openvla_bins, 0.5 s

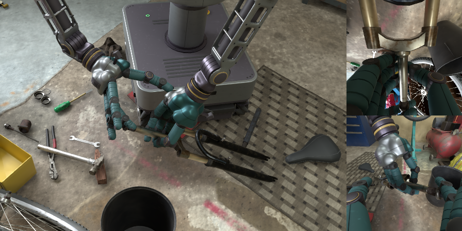R -88 -37 1327, 77 63 -7, -54 60 -59, 197, tips 0 -116 232, 37 164 207, 0 110 236, -37 166 205. L -54 87 1369, -54 67 51, 18 69 -70, 0, tips 0 11 231, 37 -8 234, 0 -11 235, -37 -4 234. Camera 1402, 7 -64 -76

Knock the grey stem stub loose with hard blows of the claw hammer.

127 128 127 128 127 129 255 128 128 128 128 128 128 128 131 126 128 128 128 128 128 128 128 128 128 0 128 128 128 128 128 128 128 128 128 128 128 128
